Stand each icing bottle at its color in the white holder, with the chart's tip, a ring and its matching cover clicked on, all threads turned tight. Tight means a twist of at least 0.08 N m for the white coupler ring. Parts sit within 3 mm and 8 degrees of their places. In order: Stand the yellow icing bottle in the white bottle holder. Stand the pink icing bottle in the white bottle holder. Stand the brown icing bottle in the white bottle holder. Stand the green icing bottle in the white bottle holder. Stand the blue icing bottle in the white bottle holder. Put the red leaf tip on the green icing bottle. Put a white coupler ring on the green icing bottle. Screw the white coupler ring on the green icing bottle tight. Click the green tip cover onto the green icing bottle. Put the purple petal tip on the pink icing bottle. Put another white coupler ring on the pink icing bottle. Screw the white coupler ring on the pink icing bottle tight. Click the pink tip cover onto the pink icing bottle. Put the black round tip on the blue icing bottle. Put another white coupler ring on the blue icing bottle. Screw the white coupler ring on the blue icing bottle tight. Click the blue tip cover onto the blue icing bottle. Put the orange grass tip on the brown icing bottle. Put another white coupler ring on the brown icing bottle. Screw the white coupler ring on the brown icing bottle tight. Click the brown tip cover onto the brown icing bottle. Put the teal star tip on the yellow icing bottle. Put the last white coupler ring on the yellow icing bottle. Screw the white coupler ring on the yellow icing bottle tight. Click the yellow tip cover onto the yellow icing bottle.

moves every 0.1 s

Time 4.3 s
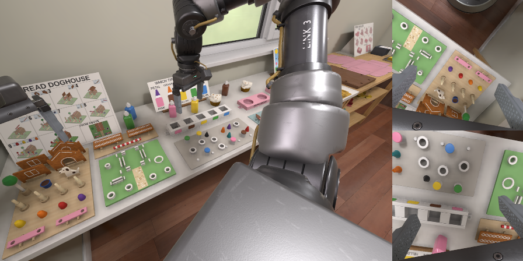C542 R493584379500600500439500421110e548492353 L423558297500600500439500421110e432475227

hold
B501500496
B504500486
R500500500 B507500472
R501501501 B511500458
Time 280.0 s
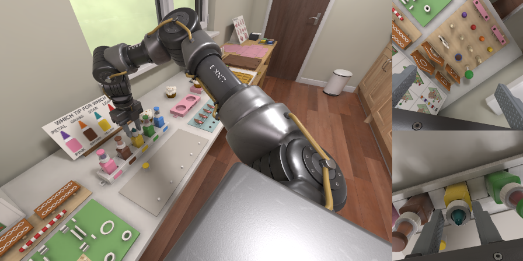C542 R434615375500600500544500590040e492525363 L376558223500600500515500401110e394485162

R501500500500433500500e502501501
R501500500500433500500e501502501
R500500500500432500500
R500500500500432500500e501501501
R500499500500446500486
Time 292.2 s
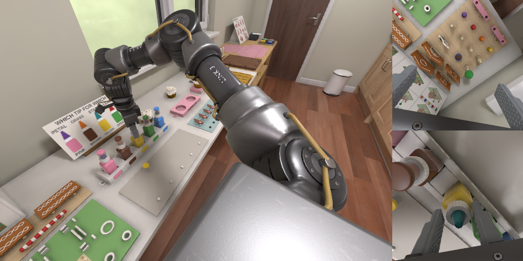C542 R434617375500600500438500578040e492526363 L376559223500600500515500401110e394485162

R500500500500437500485e501502501
R500499500500457500500
hold
hold
R500500500500504500500
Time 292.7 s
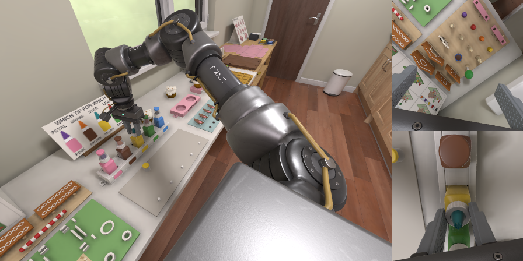C542 R434616375500600500405500530031e492526363 L376558223500600500515500401110e394485162

R500500500500522500500
R500500500500544500500
R500500500500558500500
R501500500500562500500
R501500499500562500500e501507503
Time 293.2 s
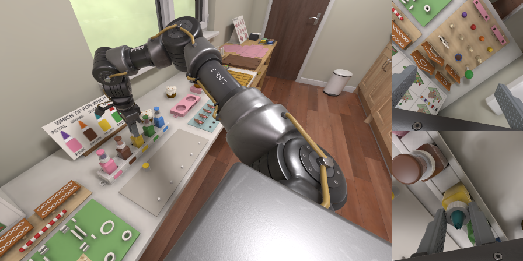C542 R434617375500600500443500582031e493529365 L376558223500600500515500401110e394485162

R501500499500562500500e501503501
R501500499499562500500e499501500
R501500499499562500500e499501500
R501500500499562500500e499500500
R500500499500562500500e499499499
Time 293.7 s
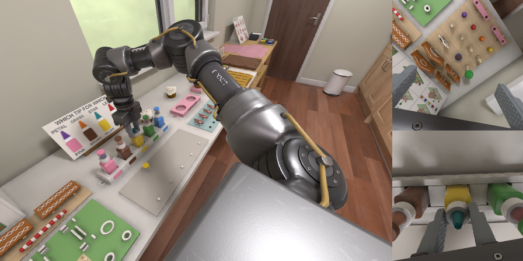C542 R434617375500600500540500592031e493530365 L376558223500600500515500401110e394485162

R500500499500562500500e499499499
R500500499500562500500
R500500499499562500500e500500500
R500500500499562500500
R500500499499562500500e499498499
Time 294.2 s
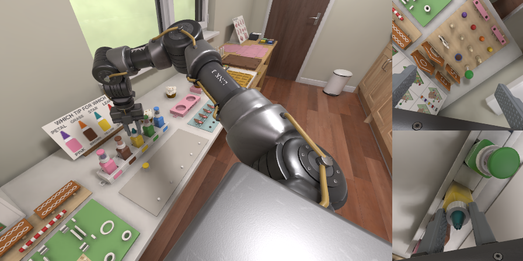C542 R434617375500600500599500515031e493531365 L376558223500600500515500401110e394485162

R500500499500562500500e500500500
R500500499500563500500e500497499
R500500500500562500500e500501500
R500500500500562500500e500500500
R500500500500560501500e501501501
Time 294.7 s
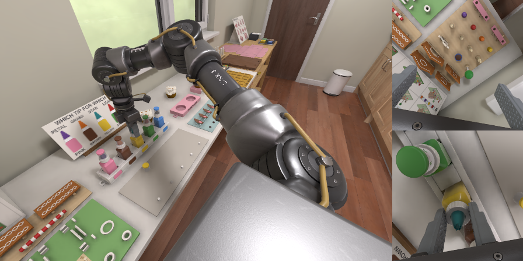C542 R434617375500600500565500424031e492531365 L376558223500600500515500401110e394485162

R500500500500553501500
R500500499499546500500e501500500
R500500499499541500500
R500500499499539500500e499498499
R500500499500539500500e500497499
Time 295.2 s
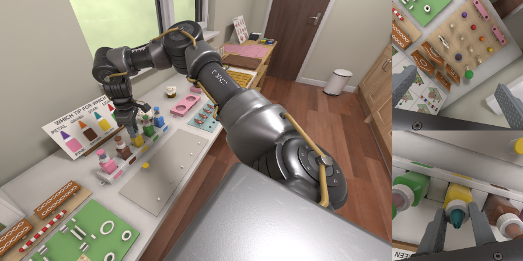C542 R434617375500600500501500400032e493531365 L376558223500600500515500401110e394485162

R501500499500536500500
R501500499500525500500
R501500499499512500504
R500500499
hold
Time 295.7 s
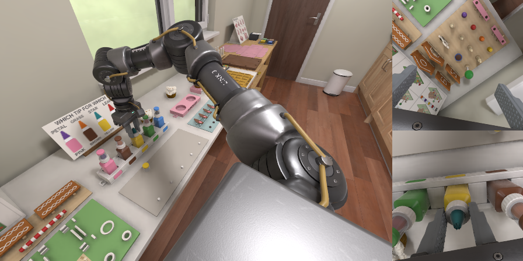C542 R434617375500600500462500408031e493531366 L376558223500600500515500401110e394485162

hold
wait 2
R500500499500498500500
R500500499500496500500
R500500499500496500500
R500500499499496500510
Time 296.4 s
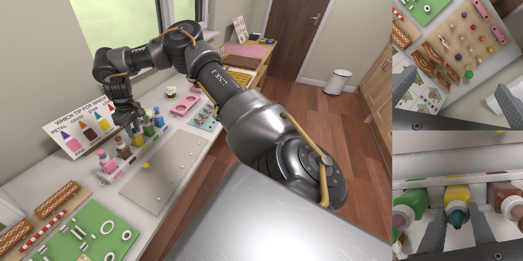C542 R434617375500600501465501406031e493531366 L376558223500600500515500401110e394485162

hold
hold
R500500499500500500500
R500498500
R500491500
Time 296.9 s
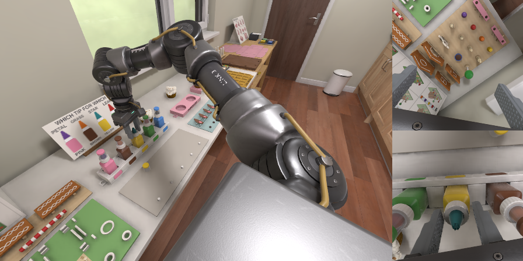C542 R434617375500600500467500406041e493531366 L376558223500600500515500401110e394485162

R500481500
R501469500500497500500e502476493
R502462497500493500493e504466489
R508470485500485500500e510468492
R514486471500478500500
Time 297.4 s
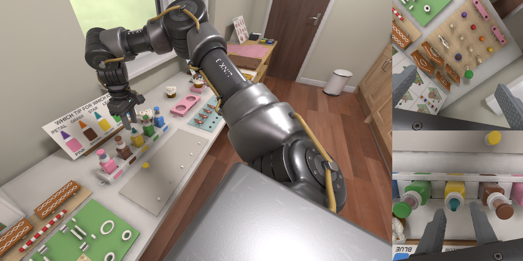C542 R436603372500600500479500402034e495520363 L376558223500600500515500401110e394485162

R520509461500475500500
R522525458500476500500
R522535456500478500500
R521536457500479500500
R518533463499482500500e499514505
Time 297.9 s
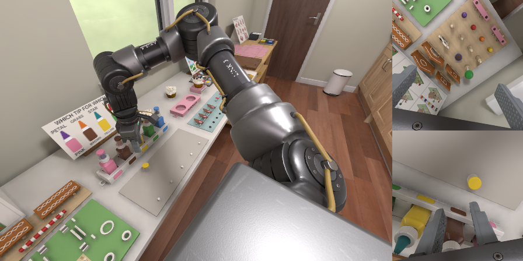C542 R446616352499600501517501401034e501522366 L376558223500600500515500401110e394485162

R514531471499484499500
R509526483499488499500
R504520492500492500500
R501511498500496500500
R500505500
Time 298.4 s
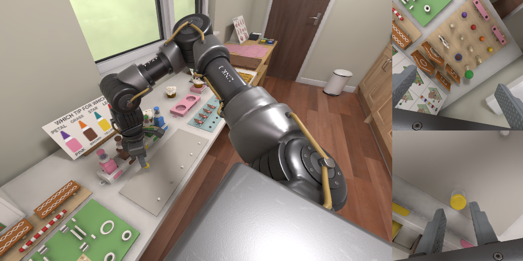C542 R449626346500600500532500405034e499528367 L376558223500600500515500401110e394485162

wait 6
R500499500
hold
hold
hold
R502506500
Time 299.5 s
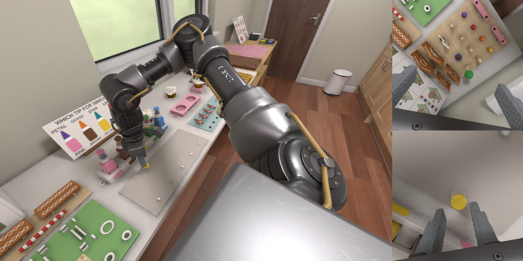C542 R449626346500600500532500405034e498528367 L376558223500600500515500401110e394485162

R503512500
R503519500
R501521500
R501519500
R500514499
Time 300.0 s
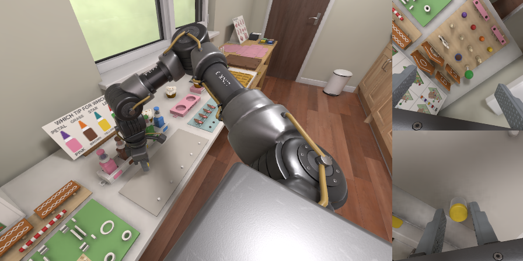C542 R450633346501600500532500405034e497533368 L376558223500600500515500401110e394485162

R500508499
hold
hold
R500500500500500501480
hold
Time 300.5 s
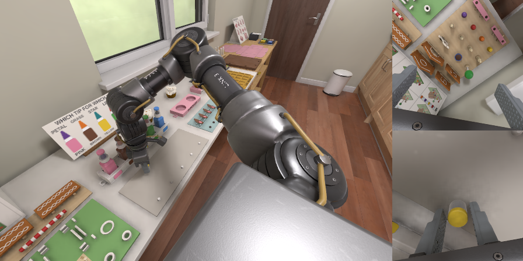C542 R449636346500600500532500405034e497535369 L376558223500600500515500401110e394485162

hold
hold
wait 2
R500490500e501490498
R500478501
R498462505
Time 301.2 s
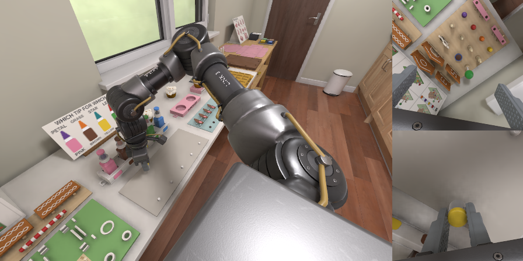C542 R449632346499600500532501405024e498532368 L376558223500600500515500401110e394485162

R495453510
R488448521
R483451532500500499500e503471490
R478457542e497475488
R475462548e489481487
